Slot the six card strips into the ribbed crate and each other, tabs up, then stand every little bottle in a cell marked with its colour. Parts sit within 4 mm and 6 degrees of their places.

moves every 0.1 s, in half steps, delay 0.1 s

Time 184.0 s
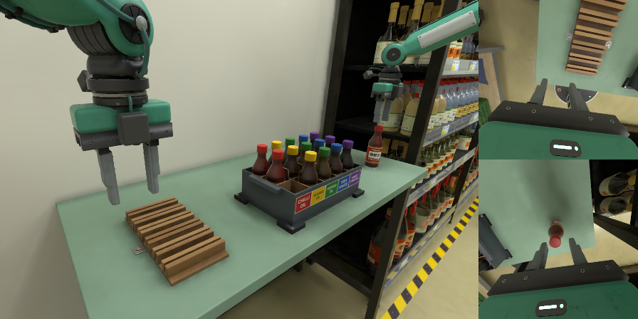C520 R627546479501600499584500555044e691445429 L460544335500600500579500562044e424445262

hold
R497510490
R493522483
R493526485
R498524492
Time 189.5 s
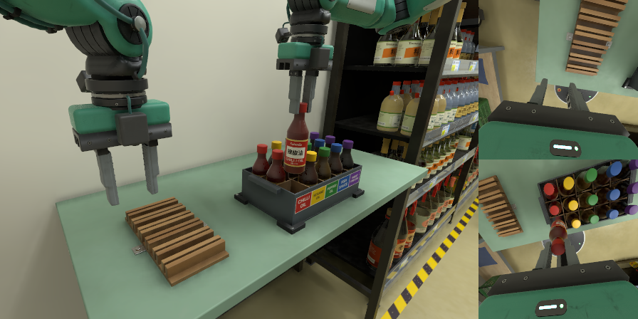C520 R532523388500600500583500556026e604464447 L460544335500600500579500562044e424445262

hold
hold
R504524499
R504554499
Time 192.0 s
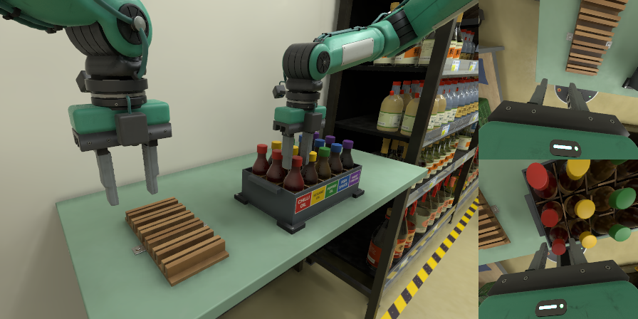C520 R533553388500600500583500556044e606478442 L460544335500600500579500562044e424445262

R493418511
R484408522500500500510e487448521
R472408538e486442521
R463416551500500500509e484444517
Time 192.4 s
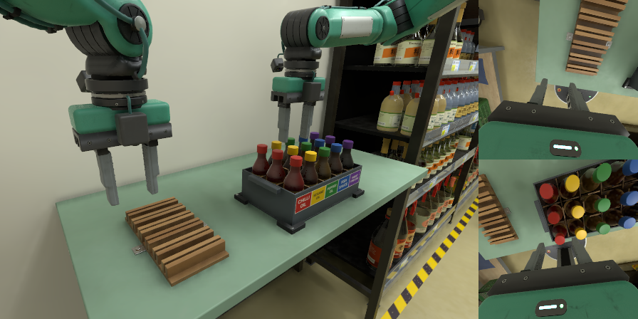C520 R530536391500600500583500556056e605471445 L460544335500600500579500562044e424445262

R457424557
R455428558500500500506
R461438551
R470450540
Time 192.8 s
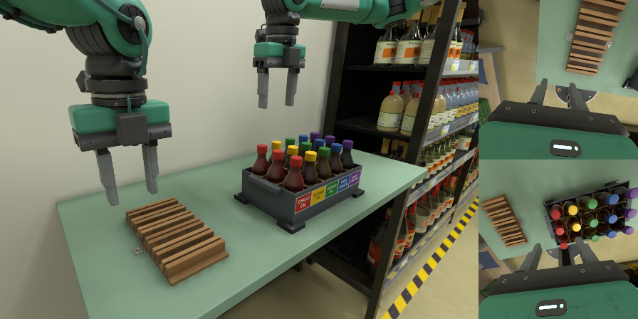C520 R520521403500600499583500555071e602460448 L460544335500600500579500562044e424445262

R484472524
hold
hold
hold
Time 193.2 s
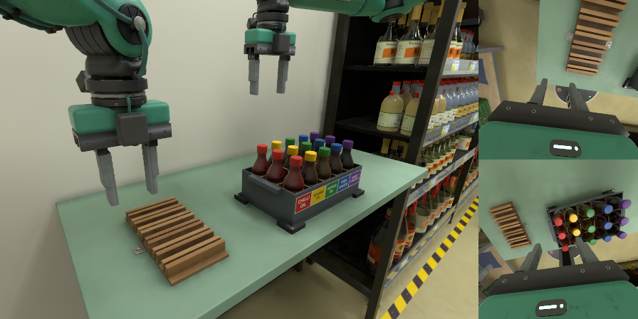C520 R517516407501600499583500556071e600456448 L460544335500600500579500562044e425445262

hold
hold
hold
R504498499
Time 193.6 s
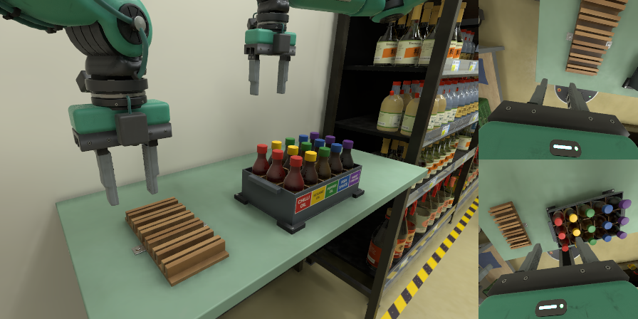C520 R517516407500600500583500555071e600456448 L460544335500600500579500562044e425445262

hold
hold
hold
hold
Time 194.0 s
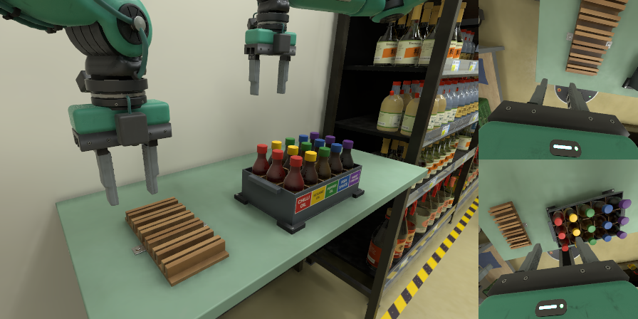C520 R517516407500600500583500555071e600456449 L460544335500600500579500562044e425445262

done
